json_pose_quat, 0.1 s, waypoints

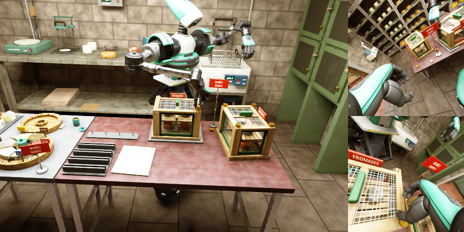R 396 -237 208, 0 0 -100, -25 97 0, 40, tips 19 17 125, 24 72 126, 7 72 125, -10 40 66, -22 40 59. L 322 306 384, 0 0 -100, -79 61 0, 32, tips 15 -24 124, 21 -70 125, 4 -70 125, -13 -71 122, -28 -73 109. Base. Camera 1138 -1184 766, -62 63 -47, 70 72 3
{"right": {"position": [0.396, -0.237, 0.208], "rotation": [0.001, 0.124, -0.992, 0.001], "gripper": 0.040, "thumb": [0.019, 0.017, 0.125], "index": [0.024, 0.072, 0.126], "middle": [0.007, 0.072, 0.125], "ring": [-0.010, 0.040, 0.066], "little": [-0.022, 0.040, 0.059]}, "left": {"position": [0.322, 0.306, 0.384], "rotation": [0.001, 0.443, -0.896, -0.002], "gripper": 0.032, "thumb": [0.015, -0.024, 0.124], "index": [0.021, -0.070, 0.125], "middle": [0.004, -0.070, 0.125], "ring": [-0.013, -0.071, 0.122], "little": [-0.028, -0.073, 0.109]}, "base": [0.000, 0.000, 0.000]}

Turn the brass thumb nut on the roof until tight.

{"right": {"position": [0.423, -0.235, 0.208], "rotation": [-0.005, 0.124, -0.992, -0.001], "gripper": 0.033, "thumb": [0.016, 0.024, 0.124], "ring": [-0.010, 0.040, 0.065]}, "left": {"position": [0.323, 0.307, 0.384], "rotation": [0.002, 0.441, -0.897, -0.003], "thumb": [0.015, -0.023, 0.124], "index": [0.021, -0.071, 0.125], "ring": [-0.013, -0.070, 0.122], "little": [-0.028, -0.072, 0.109]}, "base": [0.001, 0.001, 0.000]}
